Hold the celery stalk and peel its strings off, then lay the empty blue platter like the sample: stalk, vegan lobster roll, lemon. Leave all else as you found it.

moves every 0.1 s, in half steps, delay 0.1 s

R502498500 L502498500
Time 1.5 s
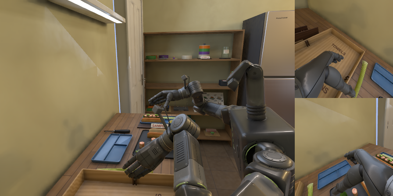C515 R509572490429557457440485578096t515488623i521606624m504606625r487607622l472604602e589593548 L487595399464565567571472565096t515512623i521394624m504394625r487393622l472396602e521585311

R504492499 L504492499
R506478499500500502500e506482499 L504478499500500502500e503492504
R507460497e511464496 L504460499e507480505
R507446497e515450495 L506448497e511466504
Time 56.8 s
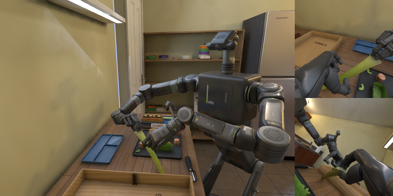C515 R483600469548550428526413458007t515533624i524555625m507555626r490543556l478542551e495573570 L501604444471583547584498555029t516484607i516422608m506457574r490460566l478461560e599575388

R502500500 L508466490
L507484495
hold
hold
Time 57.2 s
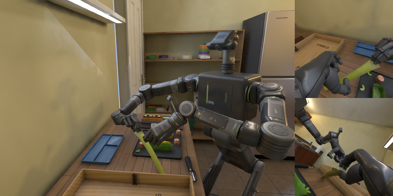C515 R483600469548550428526413458007t515533624i524555625m507555626r490543556l478542551e495573570 L502599443471583547584498555029t516484607i516422608m506457574r490460566l478461560e600572386

hold
Lt500501501i500499501m500500501
Lt501505508i500493510m500499512r500501505l501500501
Lt503513515i501483516m499489532r499499525l501502514
Lt499522514i503478513m498460546r497474550l499490538
Lt498521508i505485506m498441536r498440548l494458546
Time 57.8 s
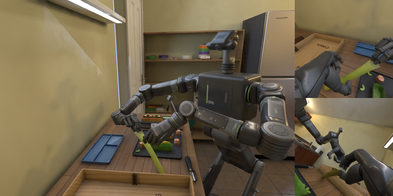C515 R483600469548550428526413458007t515533624i524555625m507555626r490543556l478542551e495573570 L502600443471583547584498555059t518498622i517403624m505444610r489457596l480463579e600572386

Lt499513502i502494501m499451516r499442526l492436525
Lt499505500i502497499m500478501r500461504l492449502
Lt499502499m500492499r500484498l499475493
Rt502516495 Li501496499l501492496
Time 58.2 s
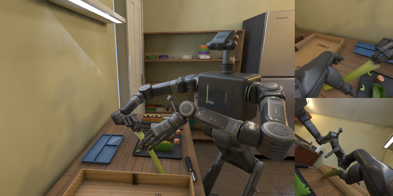C515 R483600469548550428526413458007t515533624i524555625m507555626r490543556l478542551e495573570 L502600443471583547584498555096t515511623i521399626m504396625r488396622l470399604e600572386

R502498500502500498500 Lt500495501i500503500m500506500r500506499l502515505
R502498500503502495500 L506498501498502500500t500489501i500509500m500512500r500511500l501509505
R504496499506506491500 L512500500496504501500t500485501i500509500m500512500r500511500l500508503
R504496499511512484500 L518502499494506499500t500487500i500506498m500512500r500512500l500506500
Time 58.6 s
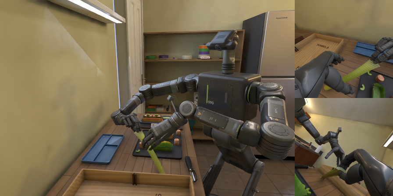C515 R483600469548550428523413455007t515533624i524555625m507555626r490543556l478542551e495573570 L502600443471584547584499554079t515500624i521407626m504406625r488405622l473410609e600572386

R504494501516516477500 L524504499491510498500t500488500i500507499m500512500r500511500l499511500
R504494501519518472500 L531504500489512496500t500487500i500511500m500512500r500512500
R504494499519520472500 L536506497487514496500t500490500i500513500m500510500r500510500l500502499
R504494499519520472500 L542508496485516497500t500497500i500505500m500505500r500505500l500501500
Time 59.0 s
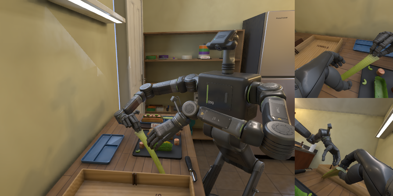C515 R484599469549549428501417444007t515533624i524555625m507555626r490543556l478542551e497571576 L508601443476587542588501547050t515485624i521419625m504420625r488420622l472421609e603571384

R504494499519520472500e508480529 L544508498485518497500t500498500i500505500m500503500r500503500
R504494499519520472500 L545508500485518497500t500497500i500502500
R504494499521520472500 L543508500483518495500t500499500
R502494500521522472500 L542508498483518495500t500498500i500502500m500501500r500501500l500499500
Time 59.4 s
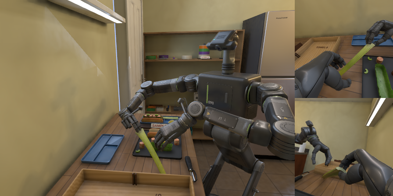C515 R484599469548549428477427435007t515533624i524555625m507555626r490543556l478542551e499568581 L516604442483592535593503536044t515483624i521423625m504423625r488422622l472422609e607569382

R502496500519522470500 L544508498483518495500t499500500i500501500e520482490
R504498499519520470500 L544510498485518495500t499500500e520482490
R504496499519520472500 L545508500485518497500t500501500
R504496499521520472500 L545510500485516497500
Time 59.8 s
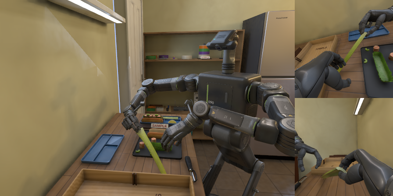C515 R484599469548549427454443431007t515533624i524555625m507555626r490543556l478542551e501565586 L525606441490596526597504524043t514483624i520424625m504424625r488423622l472421609e612566380

R504496499521520472500 L545510500483516495500t501500500
R504496499519520472500 L544510498483518495500
R502498500519520472500 L544510498483518495500
R502498500519520472500 L545508500485518497500
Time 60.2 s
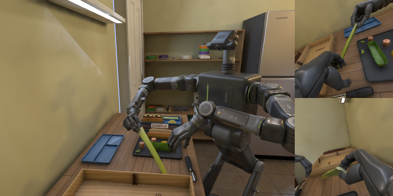C515 R484599469548549427437461432007t515533624i524555625m507555626r490543556l478542551e501562588 L532608441494598517599503513044t515483624i520424625m504424625r488423622l472421609e614565379

R504498499521520472500 L543508500485518497500
R504498499521520472500 L540510498485516495500
R502498498519520472500 L534508498487514496500
R502500498518518474500 L528506499489510498500
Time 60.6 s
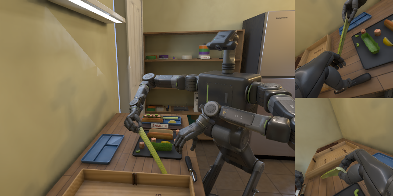C515 R484599469548549427423484438007t515533624i524555625m507555626r490543556l478542551e501556589 L540610440498600507600502502044t515483624i520424625m504424625r488423622l472421609e618563377

R504500499514514479500 L522504500493508497500
R502500500512510486500 L516502499496506499500
R502500500507506493500
L504498499498500500500
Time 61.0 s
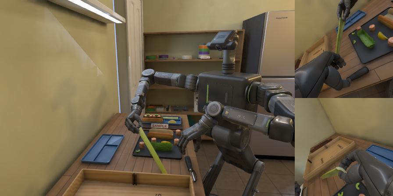C515 R484599469547549427416500446007t515533624i524555625m507555626r490543556l478542551e500547587 L544611440499600502600501496044t515483624i520424625m504424625r488423622l472421609e620563377

hold
R502498500500500500500
hold
L502500500
L502510500
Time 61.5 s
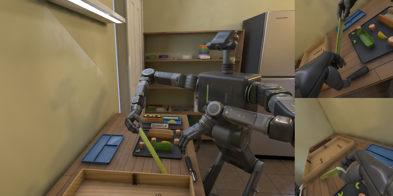C515 R484599469547549427416501446007t515533624i524555625m507555626r490543556l478542551e500547587 L544611440500600502600500496044t515483624i520424625m504424625r488423622l472421609e620563377

L502524502
L504544501e501520504
L504562501
L504566501500498500500
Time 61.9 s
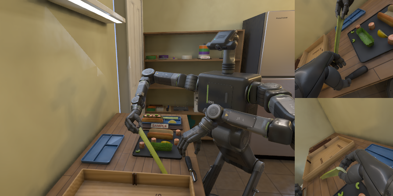C515 R484599469547549427416501446007t515533624i524555625m507555626r490543556l478542551e500547587 L544617440500600502600500496044t515483624i520424625m504424625r488423622l472421609e620567377

L504558501
L502542502
L502532500
L502516500500500500500
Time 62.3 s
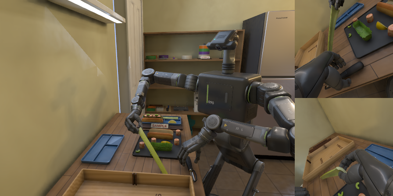C515 R484599469547549427416501446007t515533624i524555625m507555626r490543556l478542551e500547587 L544628440500600502600500497044t515483624i520424625m504424625r488423622l472421609e621573379

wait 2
L502498500
L502502500
L502506500
Rt503516495 L502508500
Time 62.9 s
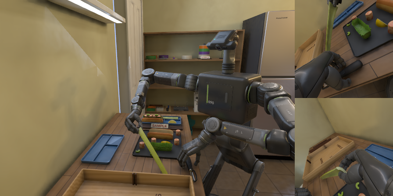C515 R484599469547549427416501446007t515533624i524555625m507555626r490543556l478542551e500547587 L544630440500600502600500497044t515483624i520424625m504424625r488423622l472421609e621573379

L502508500
L502498500m500499500
Li501499500
hold
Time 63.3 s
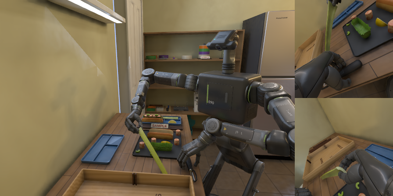C515 R484599469547549427416501446007t516533624i524555625m507554626r490543556l478542551e500547587 L544631440500600502600500497044t515483624i520424625m504424625r488423622l472421609e621574379

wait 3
Lt500499500i500501500m500501500r500501500l500501500
Lt500495500i500505500m500505500r500505500l500505500
Lr500505500
Lt500496500i500505500m500505500r500505500l500505500
Lt500496500i500505500m500505500r500505500l500505500
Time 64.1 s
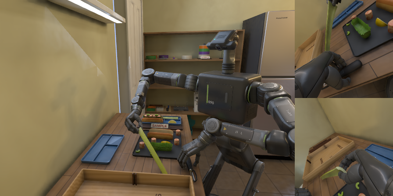C515 R484599469547549427416501446007t516533624i524555625m507554626r490543556l478542551e500547587 L544631440500600502600500497036t515479624i521428625m504428625r488428622l472425609e621574379

Lt500496500i500505500m500505500r500505500l500505500
Lt500496500i500505500m500505500r500506500l500505500
Lt500496500i500505500m500505500r500506500l501505500
Lt499495500i500505500m500505500r500506500l501505500
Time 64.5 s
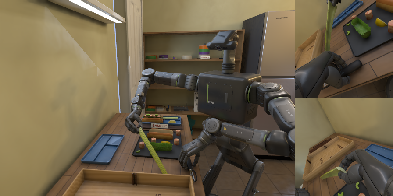C515 R484599469547549427416501446007t516533624i524555625m507554626r490543556l478542551e500547587 L544631440500600502600500497027t516475624i521433625m504433625r488433622l472431609e621574379

Lt499500500i500505500m500505500r500506500l500505500
Lt500496499i500502499m500501500l500505500
Lt501484495i499507497m500502498r500502499
Rt501517494m499493496 Lt502471490i499512495m500504497r500504499
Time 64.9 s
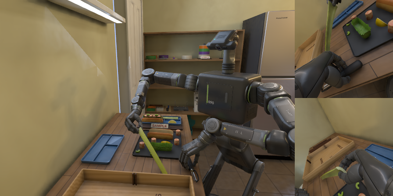C515 R484599469547549427416501446007t516533624i524555625m507554626r490543556l478542551e500547587 L544630440500600502600500497022t516475625i521437625m504437625r488440622l472438609e621574379

Lt502468488i499516495m500507497r500504498
Li499517494
L502490500m501508497r501505498
L502480500
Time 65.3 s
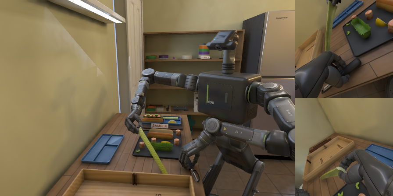C515 R484599469547549427416501446007t515533624i524555625m507555626r490543556l478542551e500547587 L544631440500600502600500497019t516471624i520436625m504437625r487440622l473439609e621574379

L502460500i500518494
L502442500
L502442500
L502456500
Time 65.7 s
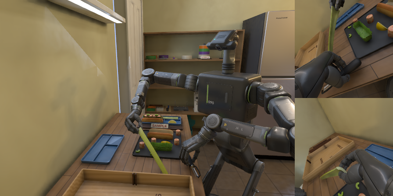C515 R484599469547549427416501446007t515533624i524555625m507555626r490543556l478542551e500547587 L544622440500600502600500497019t517471624i521436625m504437625r488440622l473439609e620569378

L504476499
L502488498t500471489r500504499
hold
hold
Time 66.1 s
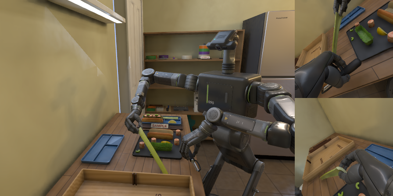C515 R484599469547549427416501446007t515533624i524555625m507555626r490543556l478542551e500547587 L544618440500600502600500497019t517471624i521436625m504437625r487439622l473439609e620567378

hold
Li499514496r501505498l503510497
hold
Lt500472489l503508497
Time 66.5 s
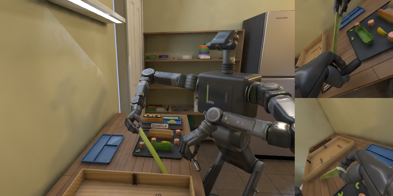C515 R484599469547549427416501446007t515533624i524555625m507555626r490543556l478542551e500547587 L544618440500600502600500497019t517471624i521435626m504437625r487440622l474445608e620567378

Li500515495m500508497l501504497
hold
hold
hold
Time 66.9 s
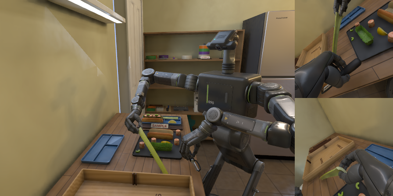C515 R484599469547549427416501446007t515533624i524555625m507555626r490543556l478542551e500547587 L544618440500600502600500497019t517471624i521435626m504437625r488439622l476451604e620567378

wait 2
L498494502502504502500
L491490508503508504500
Rt502515495i498492497m499492496 L482482514505516507500
L474476521506524511500
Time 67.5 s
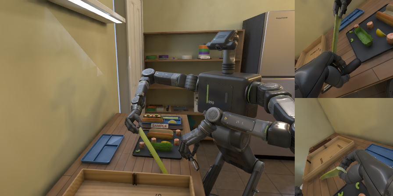C515 R484599469547549427416501446007t515533624i524555625m507555626r490543556l478542551e500547587 L542617442498600504600502492019t517471624i521435626m504437625r488439622l476451604e620567378

L466470527509530515500e492486500
L461466530509534517500e486484501
L461466530510534519500e486486501
L461466530512534518500
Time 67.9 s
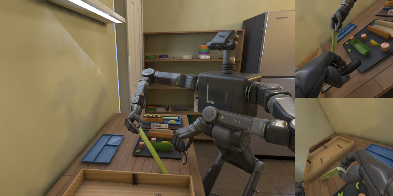C515 R484599469547549427416501446007t515533624i524555625m507555626r490543556l478542551e500547587 L534611448489599511595513471019t517471624i521435626m504437625r488439622l476451604e617564378

L459466530512534518500
L459466530512536518500
L459466532509536517500
L461468530509534517500
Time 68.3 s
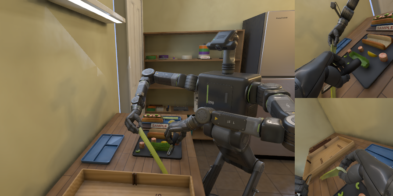C515 R484599469547549427416501446007t515533624i524555625m507555626r490543556l478542551e500547587 L527605454483596521585525453019t517471624i521435626m504437625r488439622l476451604e614563379

L459466530512534518500
L459466528512536518500
L459466528510536519500
L459466530510536519500
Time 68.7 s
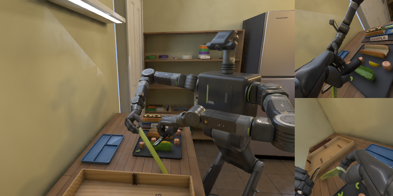C515 R484599469547549427416501446007t515533624i524555625m507555626r490543556l478542551e500547587 L518599460478592532568538437019t517471624i521435626m504437625r488439622l476451604e607563381

L460466534512534518500
L460468536509532517500
L459474542507528513500
L458480547506520511500
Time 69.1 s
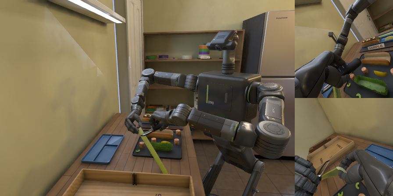C515 R484599469547549427416501446007t515533624i524555625m507555626r490543556l478542551e500547587 L508592469477587544545549426019t517471624i521435626m504437625r488439622l476451604e594573390

L469488542
L480492532501504504500e470494522
L493496518
hold
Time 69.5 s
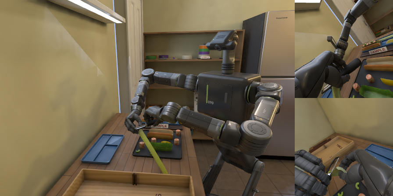C515 R484599469547549427416501446007t515533624i524555625m507555626r490543556l478542551e500547587 L503591476477586546540552424019t517471624i521435626m504437625r488439622l476451604e588574395

hold
hold
L501506504500502500500
L500512508498504500500
L501512508
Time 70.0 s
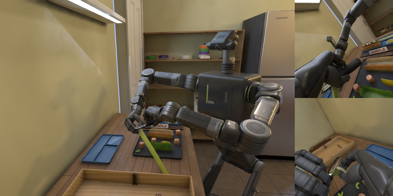C515 R484599469547549427416501446007t515533624i524555625m507555626r490543556l478542551e500547587 L503592476478586547539552424019t517471624i521435626m504437625r488440622l476451604e586574396

hold
hold
hold
L502502502500500498500
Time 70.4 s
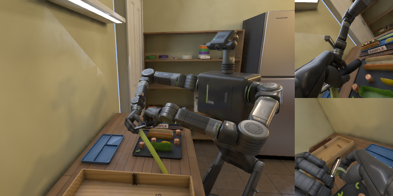C515 R484599469547549427416501446007t515533624i524555625m507555626r490543556l478542551e500547587 L502593477478586546538551423019t517471624i521435626m504437625r488439622l476451604e586575397

L500504502
hold
hold
Ll501500501
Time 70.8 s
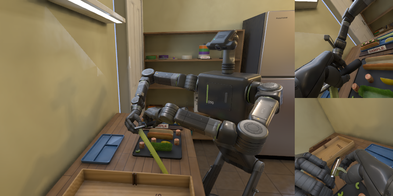C515 R484599469547549427416501446007t515533624i524555625m507555626r490543556l478542551e500547587 L502593477478586546539551423019t517471624i521435626m504437625r488439622l476451604e586575397

hold
Li499512496
L502500502502500498500
hold
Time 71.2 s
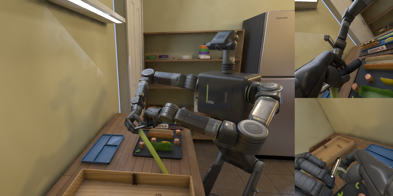C515 R484599469547549427416501446007t515533624i524555625m507555626r490543556l478542551e500547587 L502593477478586546539551423019t517470624i521435626m504437625r488439622l476452604e586575397

L509508492i500513496
L518520478
L531534460501502496500
L544544443503502493500
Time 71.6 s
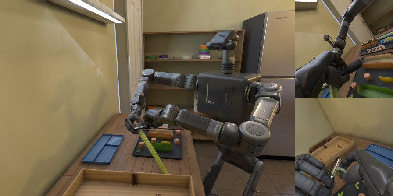C515 R484600469547549427416501446007t513533624i524554625m507556626r490543556l478542551e500547587 L505596474478586546538551423020t515470624i522435626m504436625r488436622l477452604e589577395

Rt506515495 L553548435505504493500l499499500
L554548433507504493500e560530474
L556550432504504491500l498498500
L556548432504504491500l498498501
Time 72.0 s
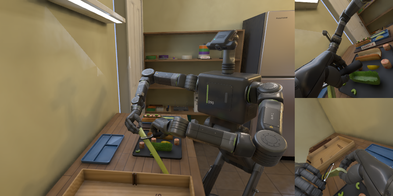C515 R484599469547549427416500446007t514533624i524554624m507556626r490543556l478542551e500547587 L514605461482586548538551423020t514470624i522435626m504436625r488436622l476452603e601583390

L556548430504504491500l498497502
L556548430504504491500l500498502
L554550433504502491500l500500501
L554552433504504491500l501500501e551514488
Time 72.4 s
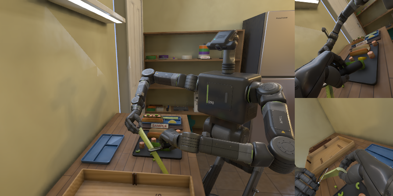C515 R484599469547549427416501446007t515533624i524554625m507555626r490543556l478542551e500547587 L524614448486585550538551423020t514470624i522435626m504436625r488436623l476452603e612587387

L554554433506504491500l501500501e547512491
L553554435l501500501e542510494
L548550442505502493500l501499502
Rt504513496m499493497 L538540454503502493500l499497502
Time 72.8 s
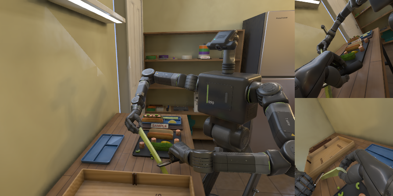C515 R484599469547549427416501446007t515533624i524555625m507555626r490543556l478542551e500547587 L533622437489584552538552424020t514470624i522435626m504436625r488436623l477454603e619589385

Rt503511497i499495498m499494497 L530532464503502493500
L523526471
Rm499494498 L521512474
Ri498494498 L519496472
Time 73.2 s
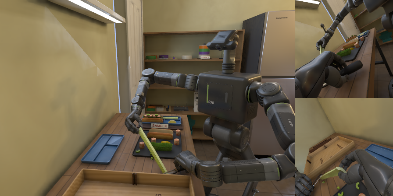C515 R484599469547549427416501446007t516533624i524555625m506555626r490543556l478542551e500547587 L538628429491584553539552424019t515470624i522435626m504436625r488437622l476452604e624591385

L514484477l500499500
L506486489r501506498
Lt500473489l500500499
Rt501512497m500496498
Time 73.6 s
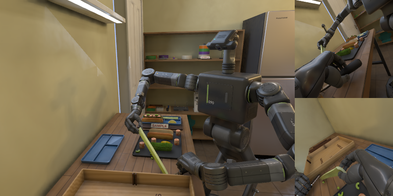C515 R484599469547549427416501446007t517532624i523556625m506554626r490543556l478542551e500547587 L540626426492584554539552424019t516470624i521435626m504436625r488438622l476451604e626590384

hold
L502494500
R502498500498498502500 L500486498
R502498502497496507500 L496472501
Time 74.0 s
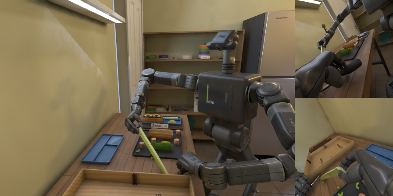C515 R484599469547549427416500446007t516533625i523556625m506554626r490543556l478542551e500547587 L540625426492584554539552424019t516470624i521435626m504436625r488438622l476451604e625589384

R502496502492492512500 L482454514502502498500
R504496501489488516500 L467440531e463478497
R502498502486486521500 L451436552504504497500e443478503
R502496502482484524500t500511497 L442438568503504495500e432480509
